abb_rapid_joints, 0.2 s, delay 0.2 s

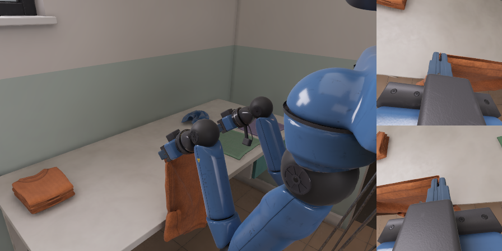R joints -12 16 140 -4 -104 9, 544 -131 1045, 79 10 -61, 5 -99 -10, 3. L joints -15 17 139 -7 -104 10, 547 116 1048, 78 -9 -61, -4 -99 9, 3. Torso joints 581. Base. Camera -17 641 1484, 61 -69 -40, -74 -67 2
T_ROB_R: MoveAbsJ [-12.1,15.7,140.1,-3.7,-103.6,9.2], vmax, fine, tool0;
T_ROB_R: g_MoveTo 2.5;
T_ROB_L: MoveAbsJ [-15.1,17.1,138.9,-6.8,-104.3,10.3], vmax, fine, tool0;
T_ROB_L: g_MoveTo 3.3;
Set_torso [581.1];
Set_base [0.0,0.0,0.0];

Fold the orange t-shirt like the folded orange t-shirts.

T_ROB_R: MoveAbsJ [-12.1,15.7,140.0,-3.8,-103.6,9.3], vmax, fine, tool0;
T_ROB_R: g_MoveTo 0.0;
T_ROB_L: MoveAbsJ [-15.1,17.2,138.8,-6.8,-104.3,10.2], vmax, fine, tool0;
T_ROB_L: g_MoveTo 0.0;
Set_base [46.7,1.8,-0.2];
